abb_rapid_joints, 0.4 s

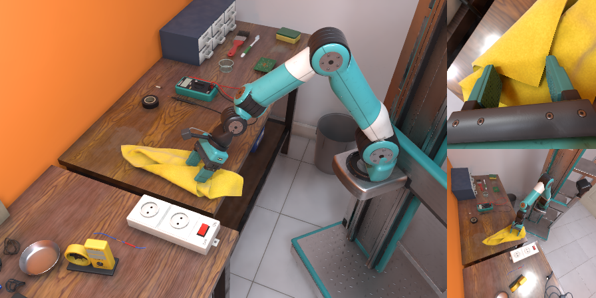R joints 25 27 112 -17 4 160, 739 -251 782, 63 3 -78, 4 -100 0, 62. Torso joints 444. Camera 950 509 1632, -26 -67 -70, -93 37 -1
MoveAbsJ [24.8,27.4,112.3,-16.9,4.2,159.6], vmax, fine, tool0;
g_MoveTo 61.8;
Set_torso [444.1];

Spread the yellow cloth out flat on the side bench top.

MoveAbsJ [27.1,27.8,112.3,-20.0,5.1,155.7], vmax, fine, tool0;
